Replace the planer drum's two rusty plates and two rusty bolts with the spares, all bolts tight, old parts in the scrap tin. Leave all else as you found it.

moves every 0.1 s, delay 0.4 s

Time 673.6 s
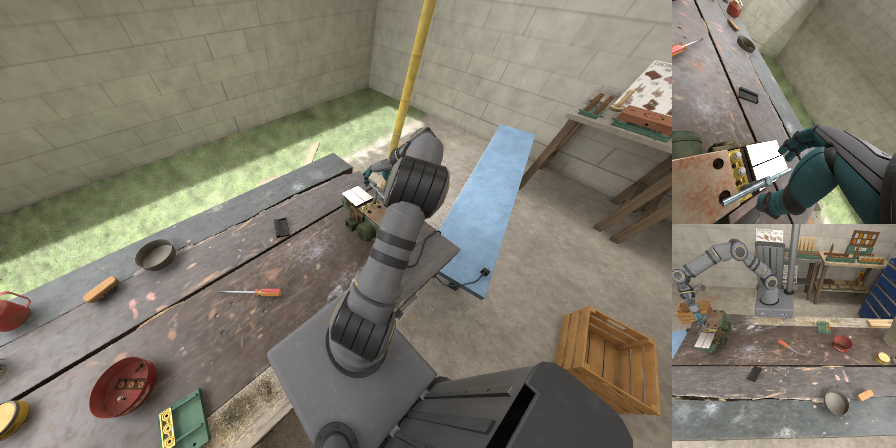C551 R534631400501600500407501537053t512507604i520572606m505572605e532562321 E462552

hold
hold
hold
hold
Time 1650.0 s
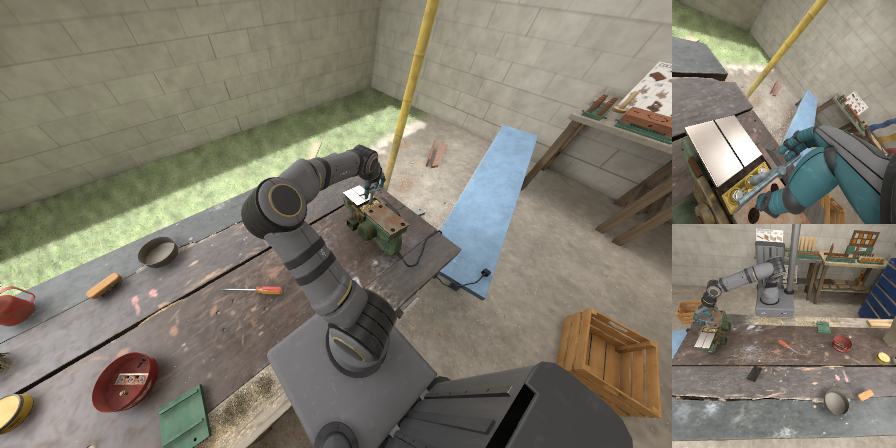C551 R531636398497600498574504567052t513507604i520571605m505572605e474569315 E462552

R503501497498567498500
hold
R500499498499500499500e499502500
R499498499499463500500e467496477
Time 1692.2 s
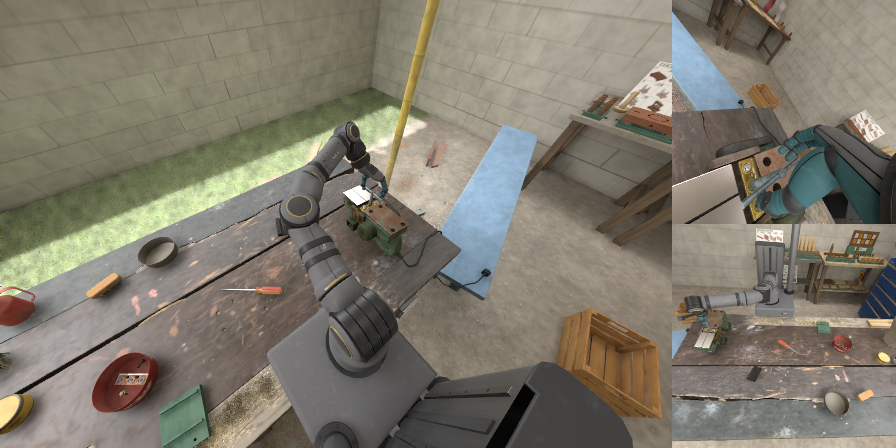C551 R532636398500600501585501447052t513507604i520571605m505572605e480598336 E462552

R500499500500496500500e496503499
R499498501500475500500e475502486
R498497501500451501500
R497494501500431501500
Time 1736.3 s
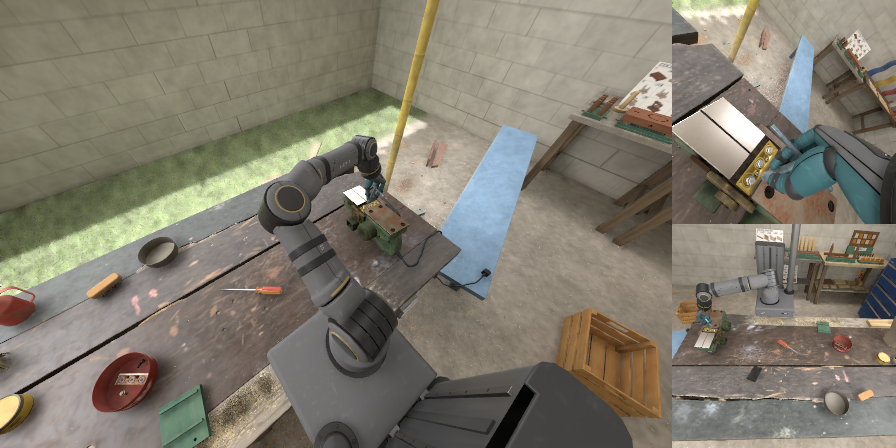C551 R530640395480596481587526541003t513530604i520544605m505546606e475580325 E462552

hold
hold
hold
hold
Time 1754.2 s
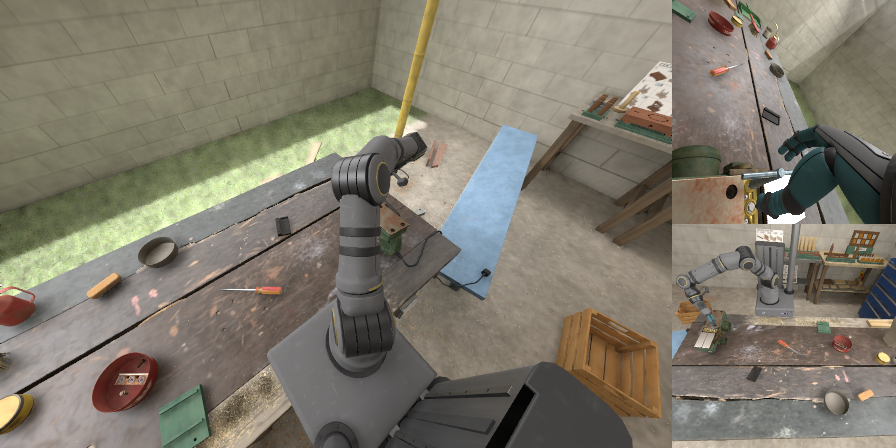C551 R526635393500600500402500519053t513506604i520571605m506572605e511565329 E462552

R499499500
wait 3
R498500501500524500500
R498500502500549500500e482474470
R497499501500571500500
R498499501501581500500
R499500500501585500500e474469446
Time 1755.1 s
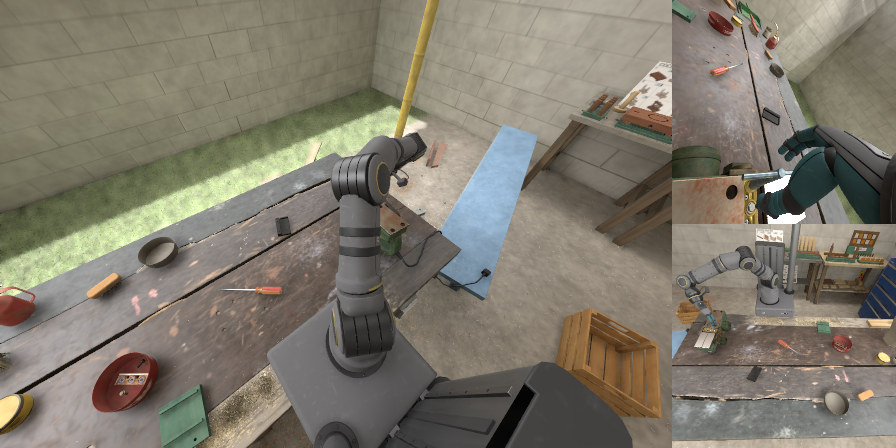C551 R526635393500600500402500520053t513506604i520571605m506572605e511565329 E462552

R499501500500585500500
R500502500500584501500e452495467
R500501502501581500500
R501498504502579499500
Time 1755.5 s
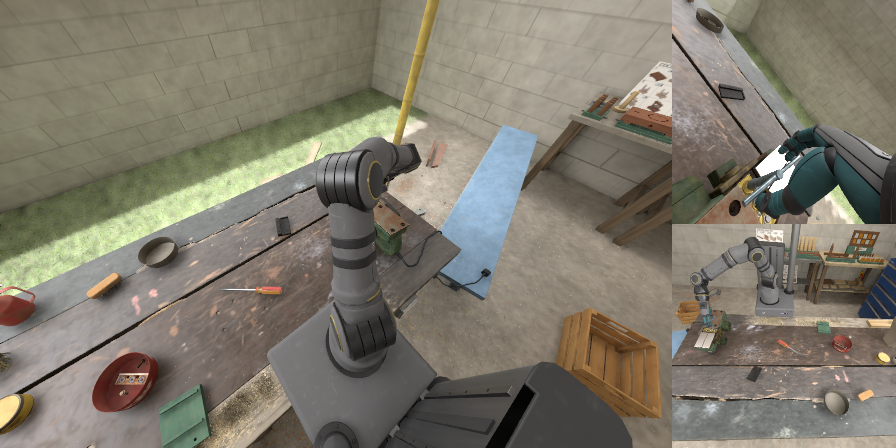C551 R525635394501600500436501577053t513506604i520571605m506572605e505557319 E462552

R500494506503578497500
R499492506503579497500
R499493505502582496500
R500497503501585497500e470595539
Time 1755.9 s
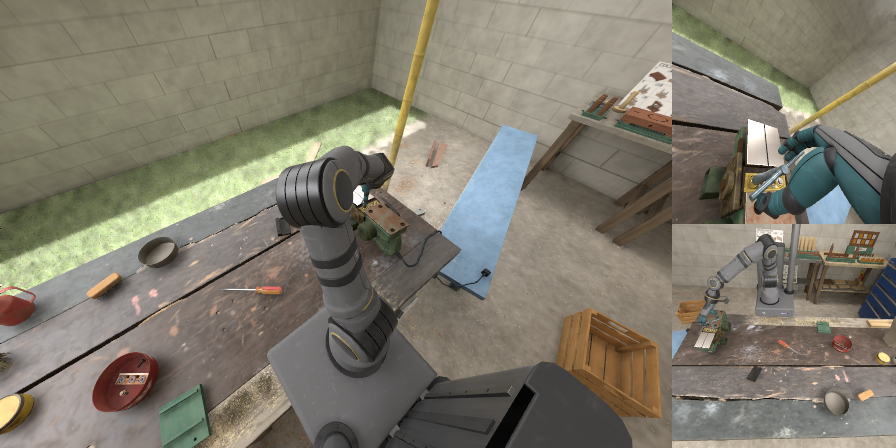C551 R525637393498600496518504598053t513506604i520571605m506572605e493553308 E462552

R502500501500586497500
R503502500499587497500
R504502499499587498500
R504502498498572498500e550519548
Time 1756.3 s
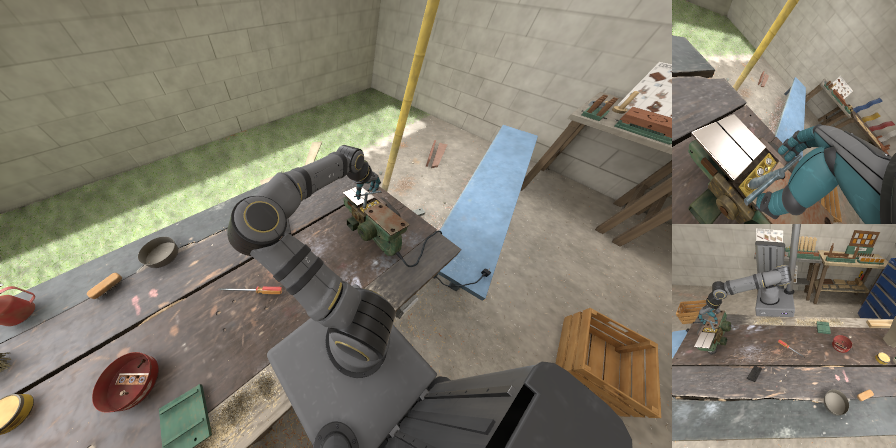C551 R525635395497600499584503554053t513506604i520571605m506572605e465577312 E462552

R503501497498547498500e536512531
R501499498498508499500
R499498499499470500500
R498495500500440500500e458487461
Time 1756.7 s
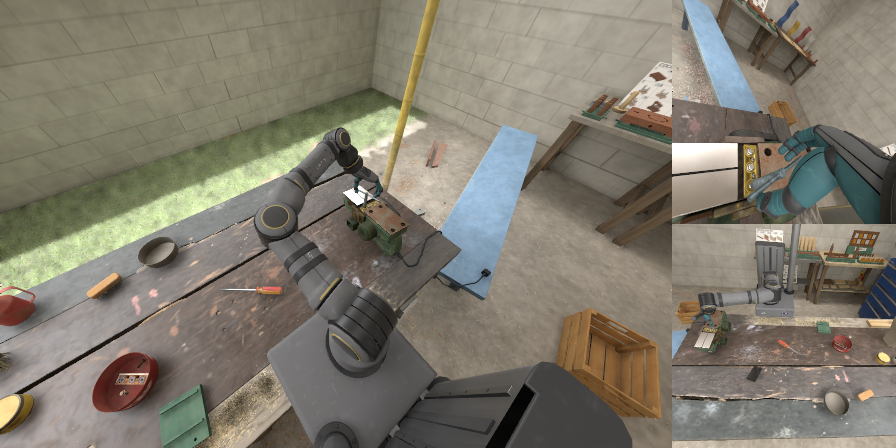C551 R526635395499600502595502468053t513506604i520571605m506572605e468596327 E462552

R497492499500424500500e455475448
R497490499500417499500e465460444
R498489498500415498500e485439446
R499489497500415498500e512418451
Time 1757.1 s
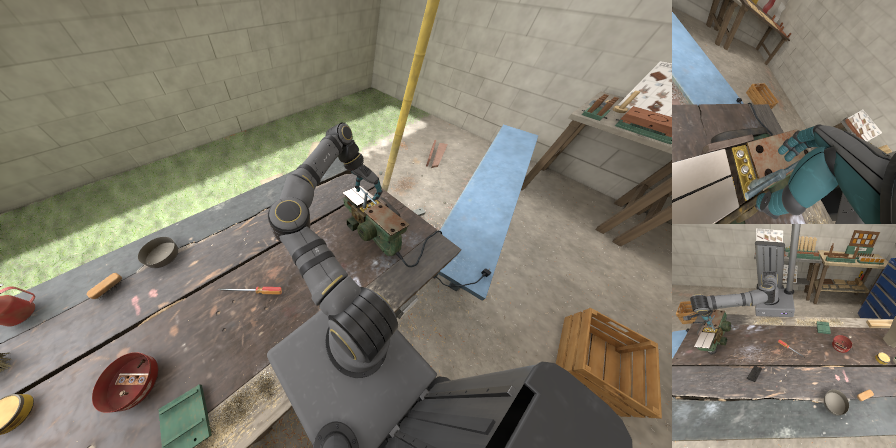C551 R526635395499600501591501459053t513506604i520571605m506572605e474598332 E462552

R500490496500416497500e545402457
R500494496501417498500e580398464
R501498496501418499500
R500498497501418499500
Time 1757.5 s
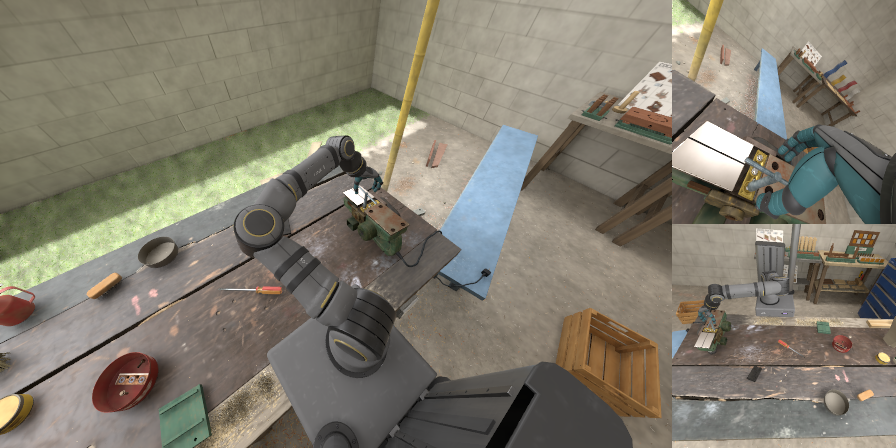C551 R525632395498600500591502541053t513506604i520571605m506572605e463588317 E462552

R500495498502417499500e587468505
R500491500504415500500e558495524
R500492500504414501500
R501495500503413502500
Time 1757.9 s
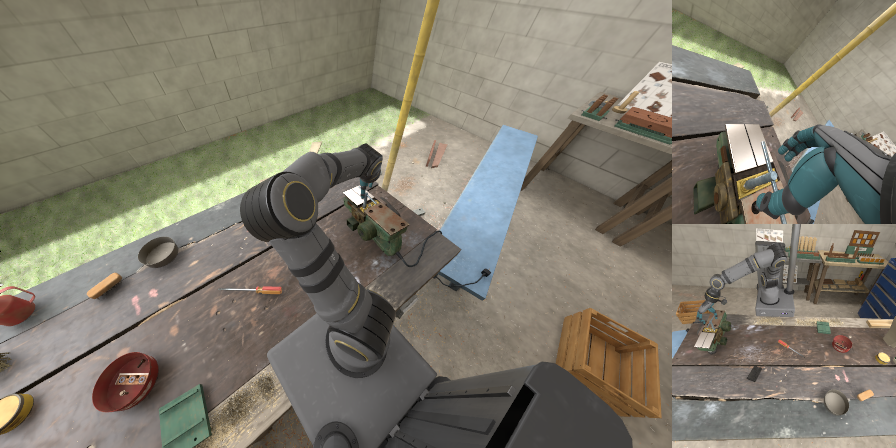C551 R525632394499600497528503596053t513506604i520571605m506572605e480559306 E462552

R502498500501413502500
R503502498500424503500
R503507498499448503500
R503512497
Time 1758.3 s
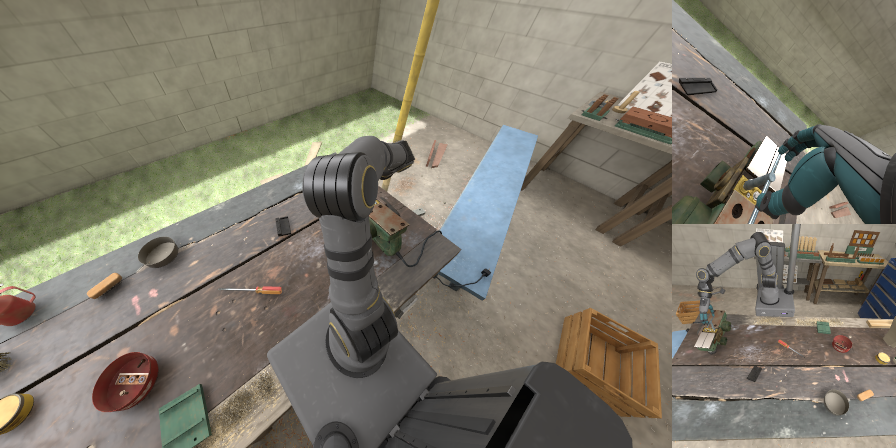C551 R525630393502600499445502583053t513506604i520571605m506572605e502552311 E462552

R501516498
R500516499499507500500e495502502
R499512501500533500500e486487485
R498506502500558500500e478473467
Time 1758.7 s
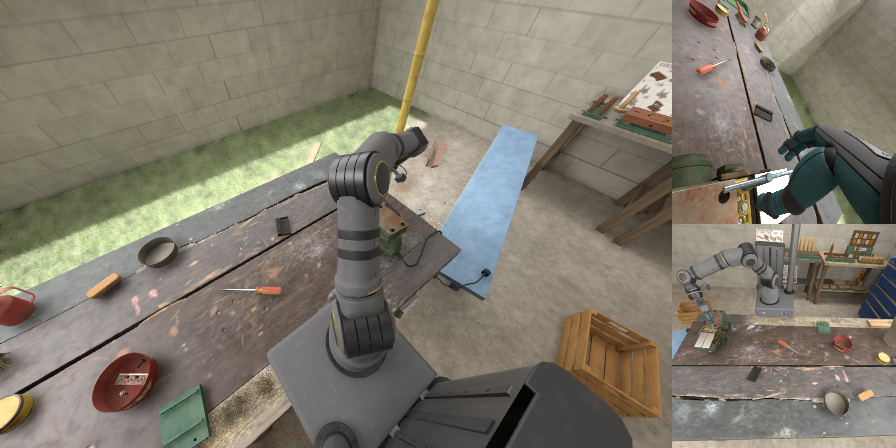C551 R525630393501600501403501524053t513506604i520571605m506572605e509562325 E462552

R497502501500575500500e475465453
R498500501500582500500
R499500500500585501500
R500501500500585500500e465484457
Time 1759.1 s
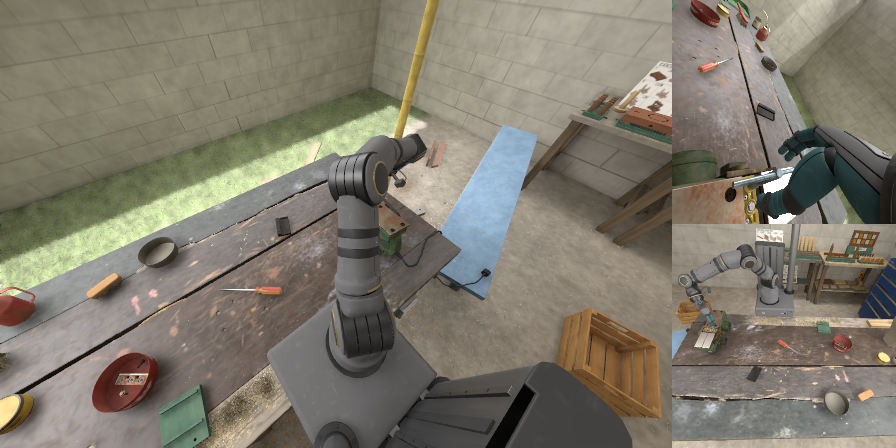C551 R525635393500600500406500535053t513506604i520571605m506572605e509564327 E462552

R500502501501583500500
R500500503502581499500e412534491
R500497505503579498500
R500493506503579497500
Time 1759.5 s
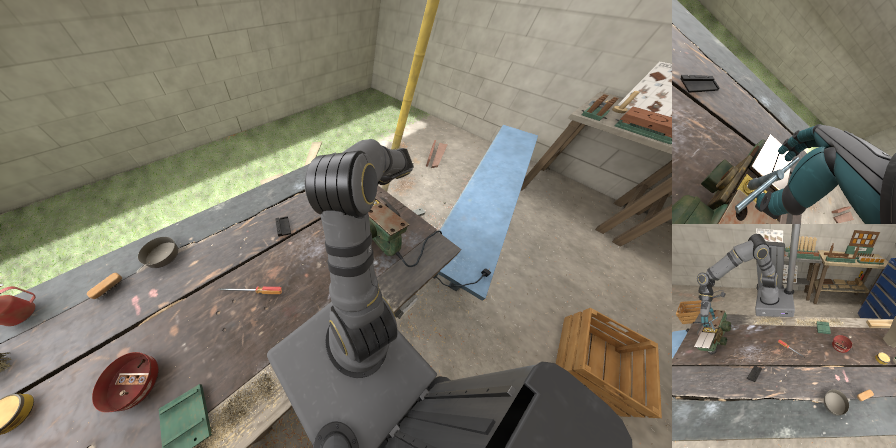C551 R525635394501600499463502593053t513506604i520571605m506572605e502554313 E462552

R499492506503580497500
R500494504502583497500
R501498502501585497500e485586543
R503500501500587497500
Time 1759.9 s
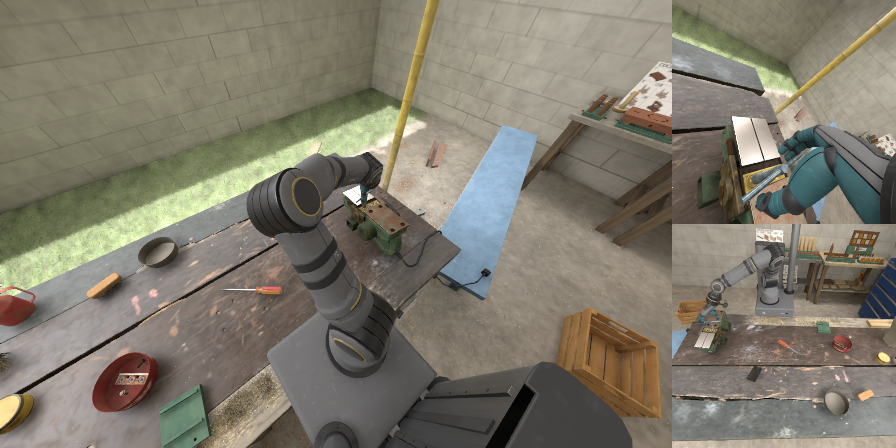C551 R525637394498600497545504589053t513506604i520571605m506572605e482559308 E462552

R503502499499587497500
R503502498498583498500
R503501497498562498500
hold
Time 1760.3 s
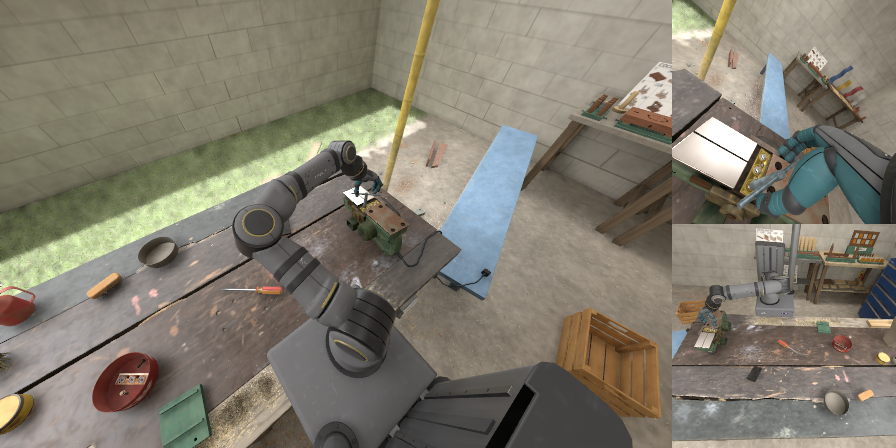C551 R525635395497600500597502526053t513506604i520571605m506572605e462587316 E462552

R502500498499517499500
hold
hold
hold
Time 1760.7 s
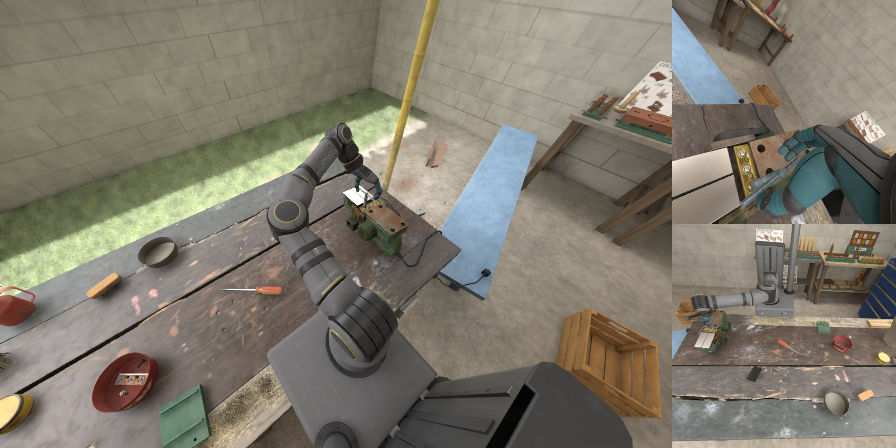C551 R526635395500600501586501449053t513506604i520571605m506572605e473598331 E462552

hold
R499498500500475501500e479501486
R498497501500450501500
R497494500500428500500
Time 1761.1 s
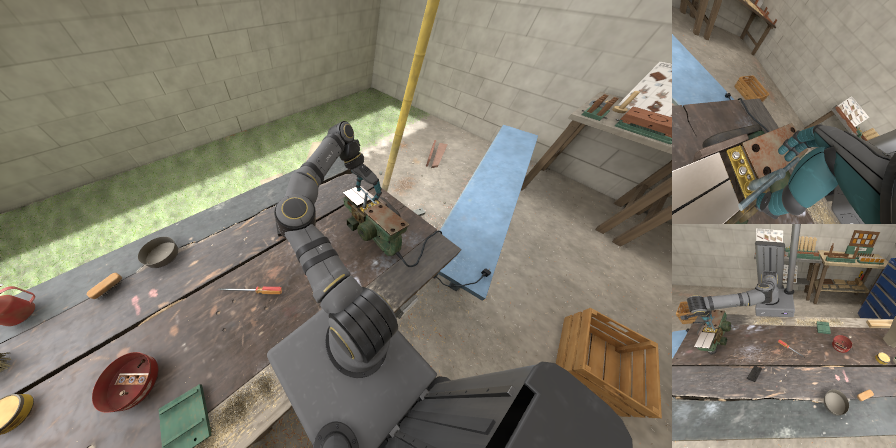C551 R526635395501600500581500441053t513506604i520571605m506572605e477598334 E462552

R497490499500419499500
R497489498500415498500e471452444
R498488498500415498500
R499490497501416498500
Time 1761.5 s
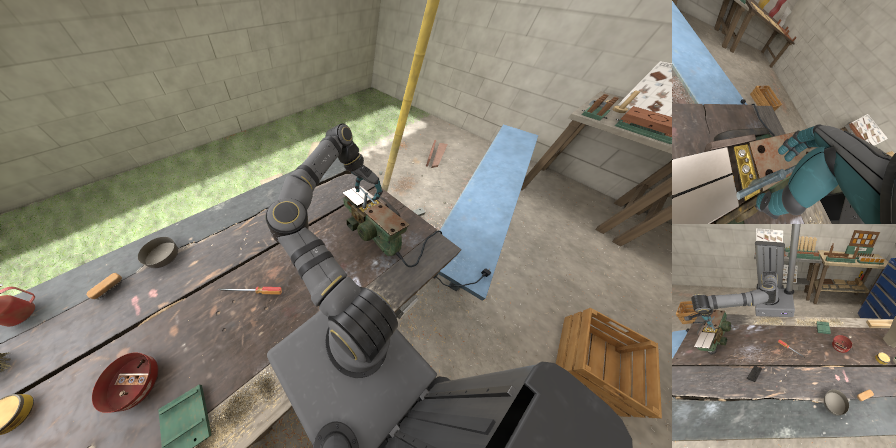C551 R526635395499600501594501465053t513506604i520571605m506572605e473598331 E462552

R500491497501417498500
R500496496501418498500
R500498496501418498500e608421479
R500497497502417499500e599451494
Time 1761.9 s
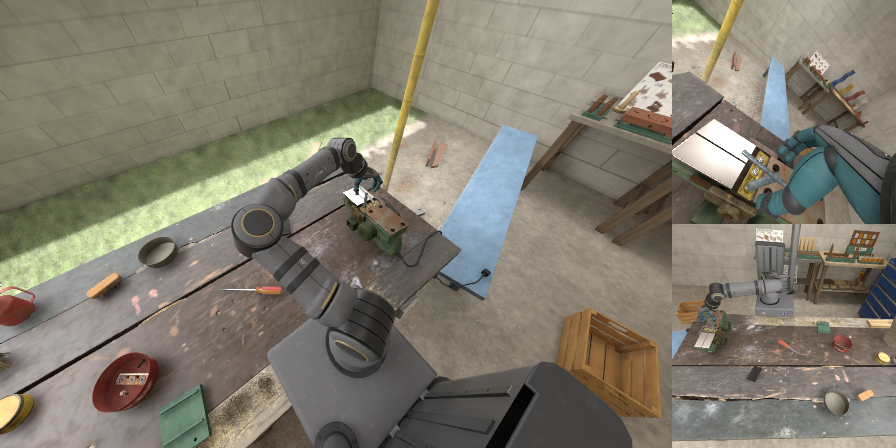C551 R525632395498600499587502549053t513506604i520571605m506572605e463586315 E462552

R500493499503416500500
R500491500504414501500
R501493500503414501500
R502496500502413502500e529532556
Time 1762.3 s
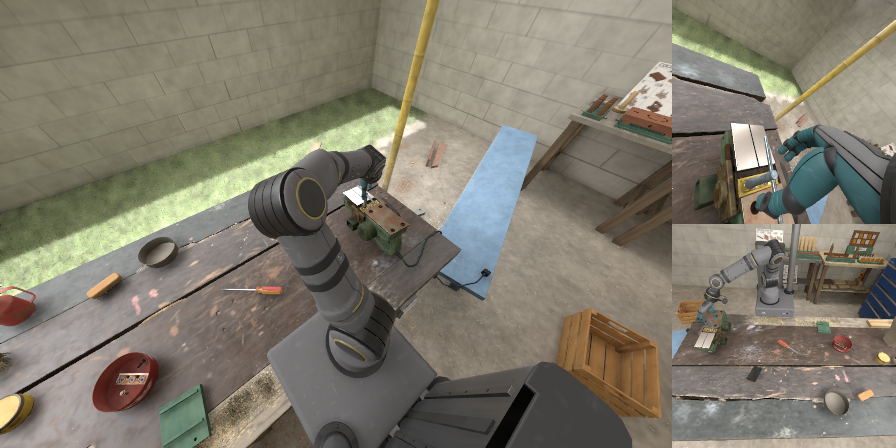C551 R525632394499600497520503598053t513506604i520571605m506572605e484557306 E462552

R503499499500415502500e527540559
R503504498499433503500
R502510497499458502500
R501515497499480502500
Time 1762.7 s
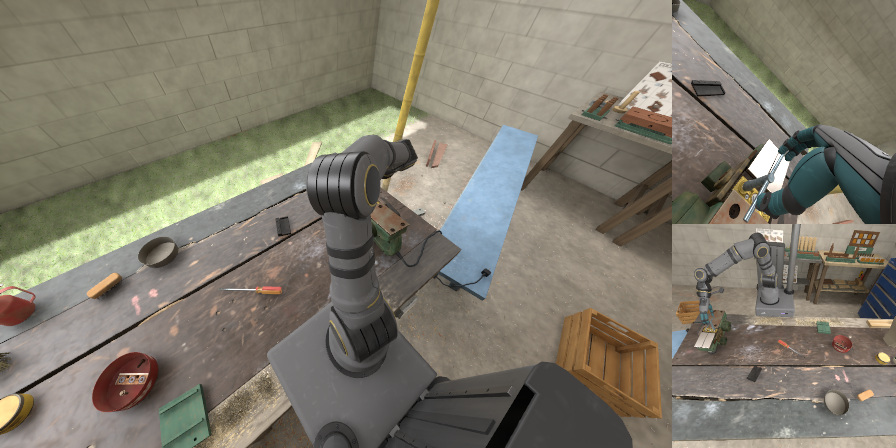C551 R525630394502600499437502578053t513506604i520571605m506572605e503553312 E462552

R500518498499494501500
R500515500500518501500
R499510501500544500500
R498504501500566500500e477468460
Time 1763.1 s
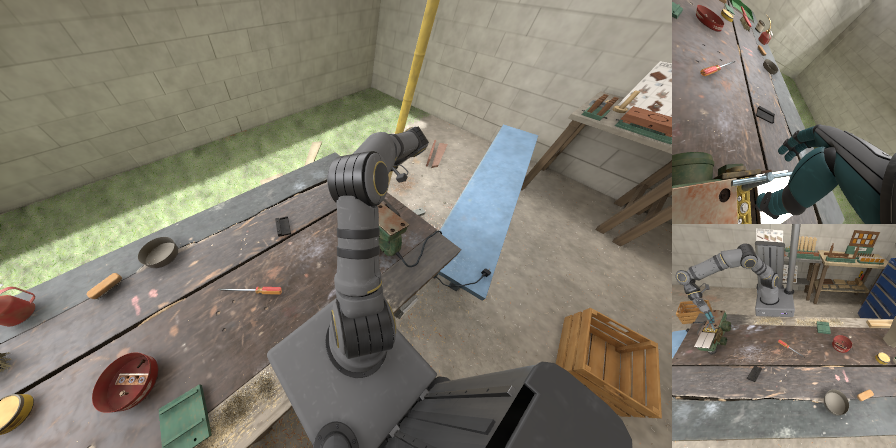C551 R525631393501600501403501522053t513506604i520571605m506572605e509563326 E462552

R498500501500579500500e473465450
R498500501500584501500
R499500501500586501500
R500502500500585500500e455492463
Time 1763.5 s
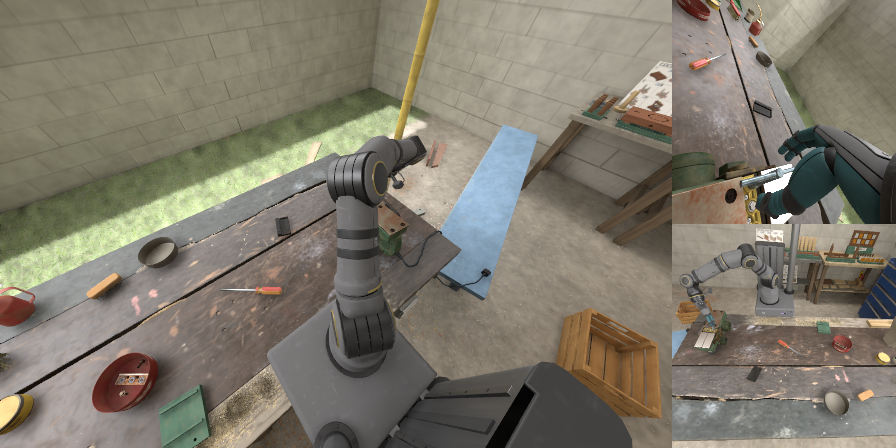C551 R525635393501600500409500541053t513506604i520571605m506572605e509563326 E462552

R500501501500584500500
R500499503502582499500
R500494506503580498500
R500492507504580496500
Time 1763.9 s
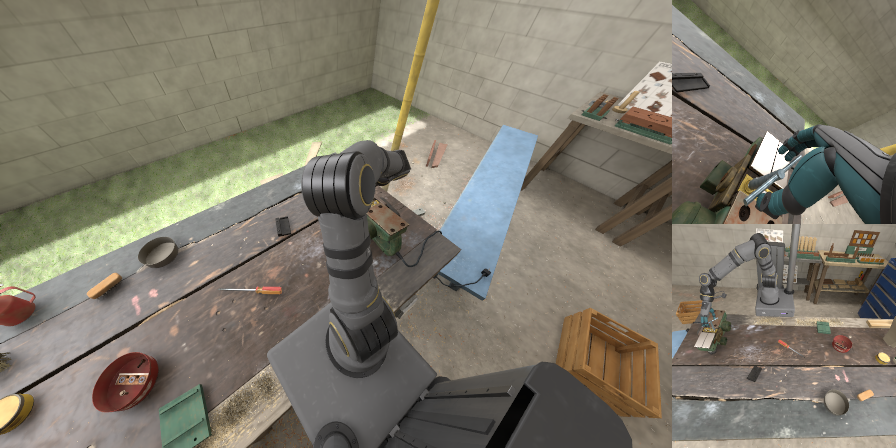C551 R525636394500600498472502596053t513506604i520571605m506572605e501553312 E462552

R500493505503582496500e434606527
R500496503501584497500e467596536
R501499501500586497500e499576546
R503501500499587498500
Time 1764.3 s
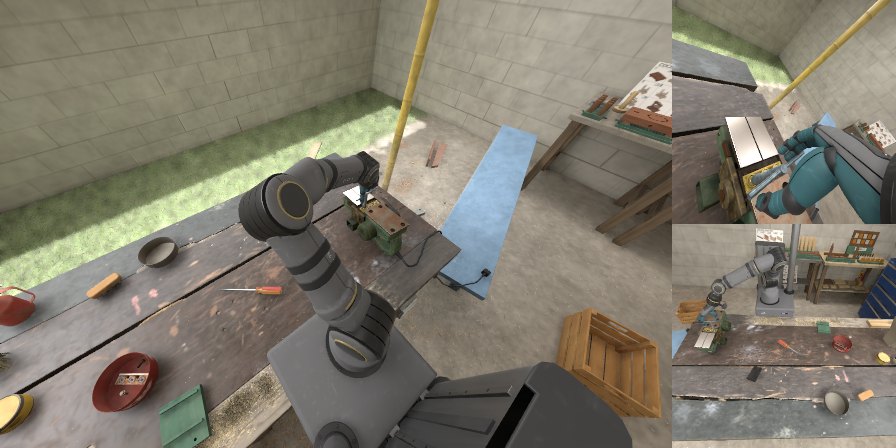C551 R525637394497600497553504584053t513506604i520571605m506572605e478562309 E462552

R504502499499587498500
R504502498498574498500
R503500497498550498500
R501499498498513499500e511507510
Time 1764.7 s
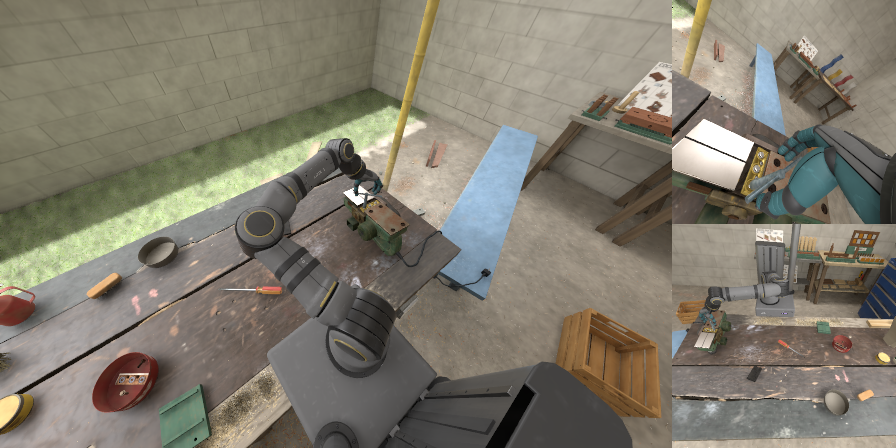C551 R525635395498600501599502515053t513506604i520571605m506572605e462590318 E462552

R499498499499473500500
R498496500499443500500
R497492500500425500500
R497490499500418499500e463461444
